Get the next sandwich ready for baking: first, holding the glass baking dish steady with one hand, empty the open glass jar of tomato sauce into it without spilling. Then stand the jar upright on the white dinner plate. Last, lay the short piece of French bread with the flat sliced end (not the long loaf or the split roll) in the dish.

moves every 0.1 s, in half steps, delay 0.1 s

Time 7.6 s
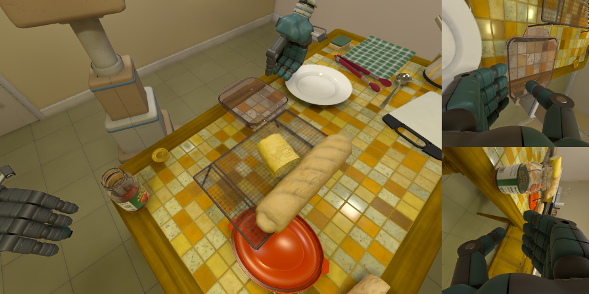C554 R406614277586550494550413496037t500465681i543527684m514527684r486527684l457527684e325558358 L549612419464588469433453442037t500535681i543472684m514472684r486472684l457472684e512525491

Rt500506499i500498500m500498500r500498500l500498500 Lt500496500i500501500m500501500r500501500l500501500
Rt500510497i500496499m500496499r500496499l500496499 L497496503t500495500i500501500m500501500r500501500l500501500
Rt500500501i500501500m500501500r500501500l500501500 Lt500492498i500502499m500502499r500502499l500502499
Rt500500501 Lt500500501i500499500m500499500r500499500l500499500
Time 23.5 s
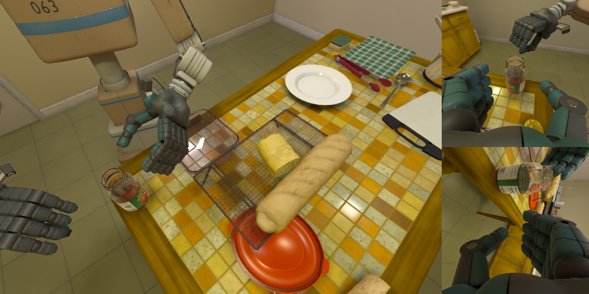C554 R405613277586550493550413496030t500470681i543526683m514526683r486526683l457526683e319590359 L447604323448544427419500558111t500570680i543433684m514433684r486433684l457433684e468607447

Re500528484 Le522530480
Re500528484 Le522528477
R498496504e500528484 Le524528478
Re502528483 Le524528478
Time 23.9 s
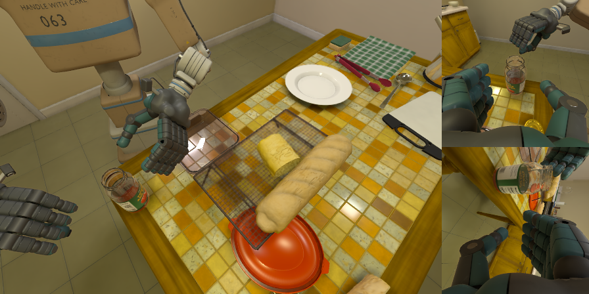C554 R405613277586550493550413496030t500470681i543526683m514526683r486526683l457526683e317597357 L447604323448544427419500558111t500570680i543433684m514433684r486433684l457433684e473613445

Re501526482 Le525526477
Re502526480 Le525526477
R500498503e502526480 Le524526476
R500498503e503524482 L498498501e522522477
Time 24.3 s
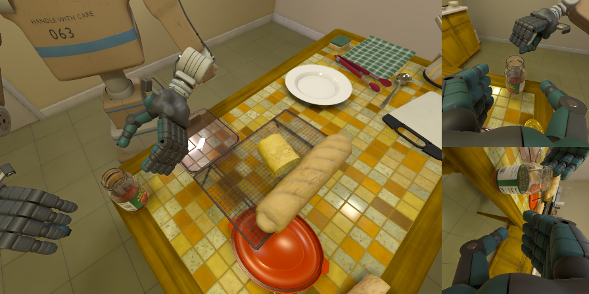C554 R405613277586550493550413496030t500470681i543526683m514526683r486526683l457526683e316604355 L446604323448544427419500558111t500570680i543433684m514433684r486433684l457433684e478619442

Re503516485 Le518516481
Re504512486 Le513512484
Re506508488 Le510510484
Re504508489 Le507510487
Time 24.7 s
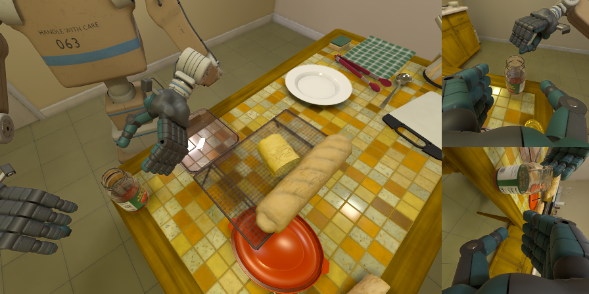C554 R405613277586550493550413496030t500470681i543526683m514526683r486526683l457526683e315609352 L446604323447544427419500558111t500570680i543433684m514433684r486433684l457433684e483623439

hold
R498500501e507502492 L500500503e501506489
hold
R498500504
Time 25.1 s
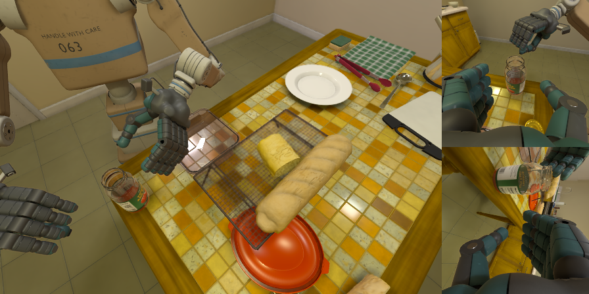C554 R405613277586550493550413496030t500470681i543526683m514526683r486526683l457526683e315611351 L446604323447544427419500558111t500570680i543433684m514433684r486433684l457433684e485624438

L498496501
hold
hold
R498498501 L496502498t500497500i500502500m500502500r500502500l500502500
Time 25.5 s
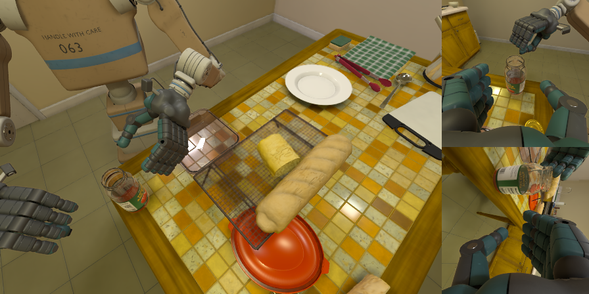C554 R405613278586550493550413496030t500470681i543526683m514526683r486526683l457526683e315612351 L446604323447543427419500558111t500570680i543433684m514433684r486433684l457433684e485625438

L492508493t500495500i500504500m500504500r500504500l500504500
L487516487
L484524480t500496500i500504500m500504500r500504500l500504500
L477534472i500500499m500500499r500500499l500500499
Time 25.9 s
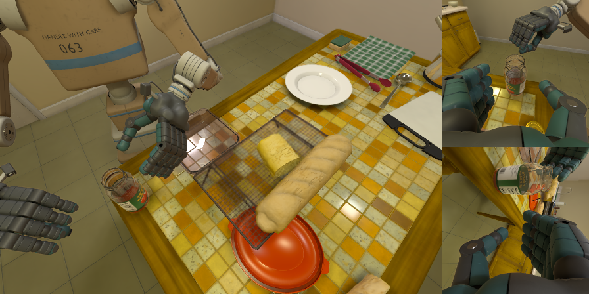C554 R405613278586550493550413496030t500470681i543526683m514526683r486526683l457526683e315612351 L445607321447543427419500558105t500567680i543436684m514436684r486436684l457436684e481627437

L472538469t500493500i500502500m500502500r500502500l500502500
L471536467502500499500t500499500i500500499m500500499r500500499l500500499
L474532467t500495500i500502500m500502500r500502500l500502500
L475526469t500501500i500501500m500501500r500501500l500501500
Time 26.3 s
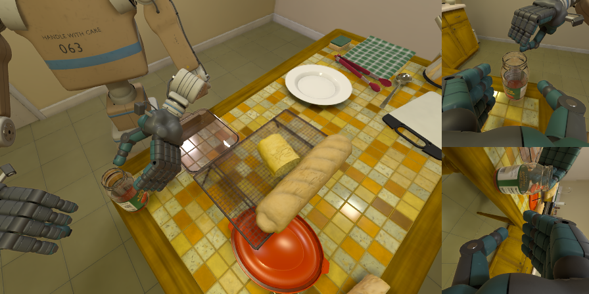C554 R405613278586550493550413496030t500470681i543526683m514526683r486526683l457526683e315612351 L440615314447544427419500559100t500563680i543438683m514438683r486438683l457438683e468632431

L477522472
L481516477t500502500
L485510481
L490504488
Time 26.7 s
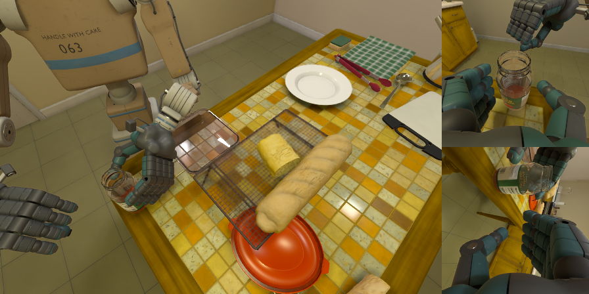C554 R405613278586550493550413496030t500470681i543526683m514526683r486526683l457526683e315612351 L435621307447544427419500559099t500563680i543439683m514439683r486439683l457439683e459633426

L495502494
L497500500
hold
hold
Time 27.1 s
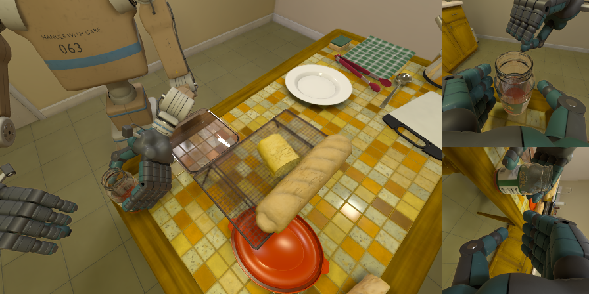C554 R405613278586550493550413496030t500470681i543526683m514526683r486526683l457526683e315612351 L433622305447544427419500559100t500564680i543439683m514439683r486439683l457439683e457634425

hold
Lt500495500i500506500m500506500r500506500l500506500
Lt500489500i500511500m500511500r500511500l500511500
Lt500488500i500512500m500512500r500512500l500512500
Lt500488500i500512500m500512500r500512500l500512500
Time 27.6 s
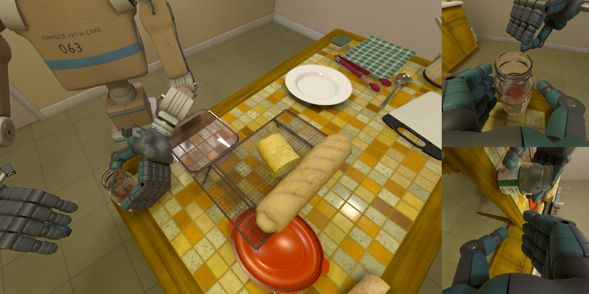C554 R405614277586550493550413496030t500470681i543526683m514526683r486526683l457526683e315612351 L433622305447544427419500559092t500561680i543443683m514443683r486443683l457443683e456634425

Lt500488500i500512500m500512500r500512500l500512500
Lt500488500i500511500m500511500r500511500l500511500
Lt500499500i500499500m500499500r500499500l500499500
Lt500493499i500500499m500499500r500499500l500499500
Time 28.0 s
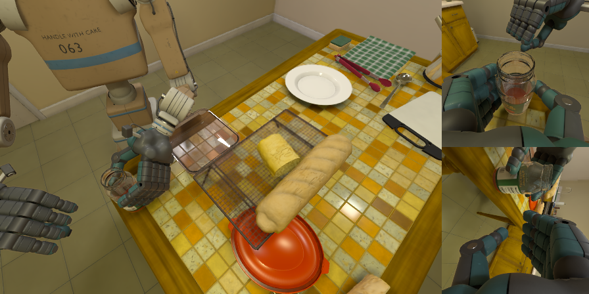C554 R405614277586550493550413496030t500470681i543526683m514526683r486526683l457526683e315612351 L433622305447544427419500559069t500550681i543456684m514456684r486456684l457456684e456634425

Lt500485497i500503499m500502499r500502499l500502499
Lt500482497i500506499m500506499r500506499l500506499
Lt500480497i500510499m500510499r500510499l500510499
Lm500511499r500511499l500511499
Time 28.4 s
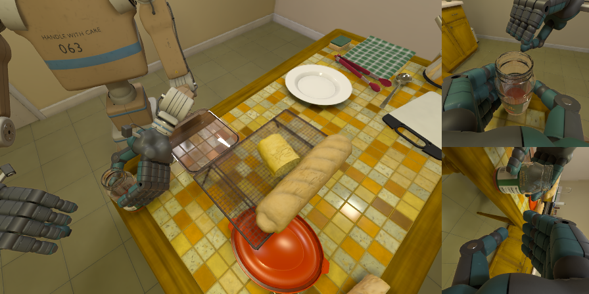C554 R405614278586550493550413496030t500470681i543526683m514526683r486526683l457526683e315612351 L433622305448544427419500559068t500548680i543454683m514454683r486454683l457454683e456634425

hold
Lt500481497
Lm500509499l500509499
L501494502
L503488500
